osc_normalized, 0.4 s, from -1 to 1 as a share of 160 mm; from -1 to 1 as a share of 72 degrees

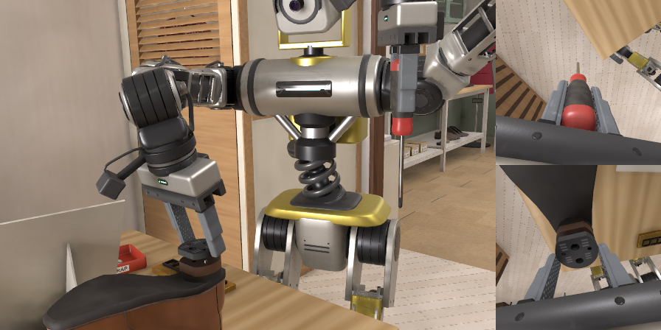R 529 -7 230, -29 9 -95, -31 -95 0, 51. L 390 232 406, 0 0 -100, -93 -38 0, 29. Base. Camera 1068 325 470, -88 -42 -21, -42 91 -4

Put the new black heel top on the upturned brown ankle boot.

[-0.002, 0.003, -0.055, 0.000, 0.000, 0.000, 0.21, 0.000, 0.000, 0.000, 0.000, 0.000, 0.000, 1.00, 0.000, 0.000, 0.000]
